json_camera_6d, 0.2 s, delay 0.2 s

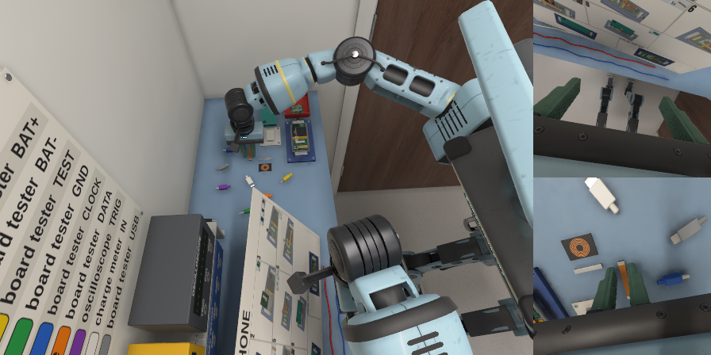R -57 -79 977, 9 55 83, -100 5 7, 16. L 138 201 549, 9 54 83, -5 -83 55, 110. Base. Camera 796, -9 -54 -83
{"right": {"position": [-0.057, -0.079, 0.977], "rotation": [0.004, 0.835, -0.550, -0.996, 0.051, 0.070], "gripper": 0.016}, "left": {"position": [0.138, 0.201, 0.549], "rotation": [-0.995, 0.090, 0.044, -0.051, -0.834, 0.550], "gripper": 0.110}, "base": [0.000, 0.000, 0.000]}

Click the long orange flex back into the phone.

{"right": {"position": [-0.055, -0.072, 0.986], "rotation": [0.009, 0.836, -0.549, -0.996, 0.054, 0.066], "gripper": 0.016}, "left": {"position": [0.138, 0.201, 0.549], "rotation": [-0.995, 0.090, 0.045, -0.051, -0.834, 0.549], "gripper": 0.110}, "base": [0.000, 0.000, 0.000]}
